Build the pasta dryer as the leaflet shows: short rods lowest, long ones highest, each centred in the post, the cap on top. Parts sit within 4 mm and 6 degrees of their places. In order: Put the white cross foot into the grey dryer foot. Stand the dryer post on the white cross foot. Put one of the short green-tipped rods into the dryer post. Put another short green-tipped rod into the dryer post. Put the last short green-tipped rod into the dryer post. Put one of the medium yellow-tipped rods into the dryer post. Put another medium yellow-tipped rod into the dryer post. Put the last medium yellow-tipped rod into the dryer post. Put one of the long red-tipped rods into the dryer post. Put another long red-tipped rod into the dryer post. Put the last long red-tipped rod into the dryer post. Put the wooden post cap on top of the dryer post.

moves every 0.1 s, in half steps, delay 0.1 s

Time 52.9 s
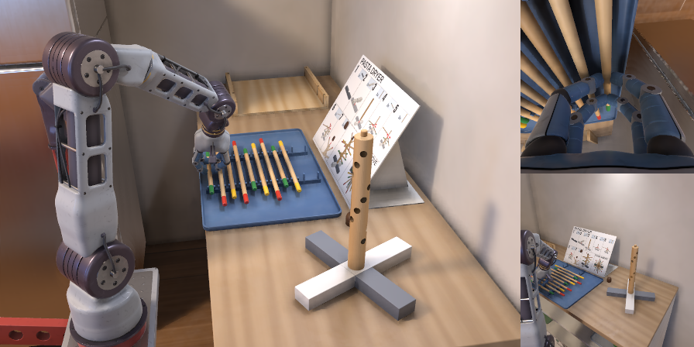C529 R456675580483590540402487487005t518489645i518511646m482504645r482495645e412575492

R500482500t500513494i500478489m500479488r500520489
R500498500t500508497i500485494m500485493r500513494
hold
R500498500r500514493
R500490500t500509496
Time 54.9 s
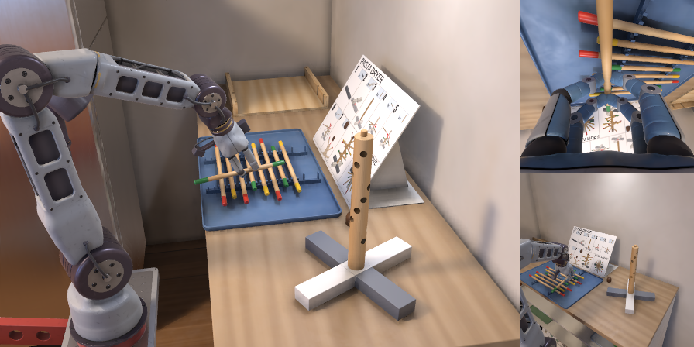C529 R485659542534589532469478593005t518490645i518511646m482504645r482495645e389575473

R556494423513572500500
R558496423514572499500
R557496422516574497500
R556496423516574494500
R556496423515570490500i501467480
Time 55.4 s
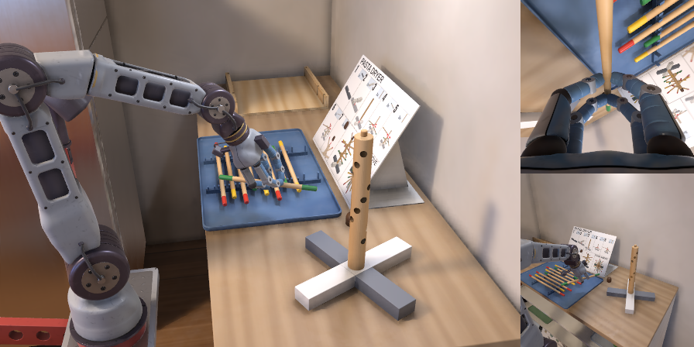C529 R501658520550585516533465587005t518490645i518511646m482504645r482495645e388575475

R557498424515568487500t501521488i501467480
R552500428514560489500i501467480
R547500435510548490500i501467480
R538498445505528493500t500521488i501466480
R528500459500512497500i501466480
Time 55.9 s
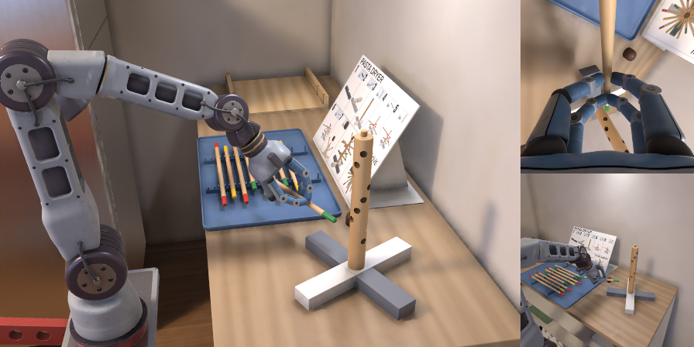C529 R515657500561579495570450550005t518490645i518511646m482504645r482495645e392575479

R516500476t500519490i501470483m500471481r500528482
R508500491499502498500t500513494i502478489m500479488r500520489
Rt500508496i502485493m500486492r500514493
Ri502485493
Ri502485493
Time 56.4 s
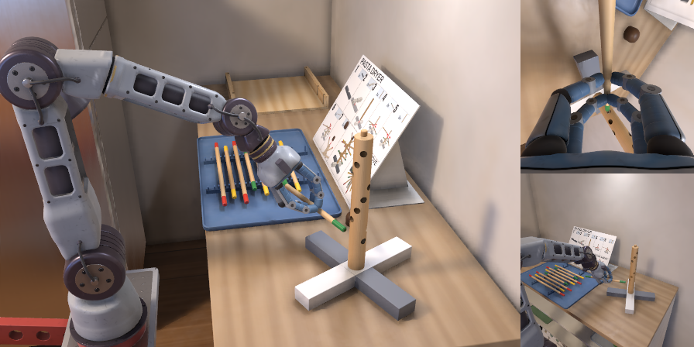C529 R519657494562578492572448546006t518489645i518511646m482505646r482494645e395575480

Ri502485494
R502500499i502485494
R505500496i502485494
R506500492499498498500i502485493m500485493
R508500491i502485493
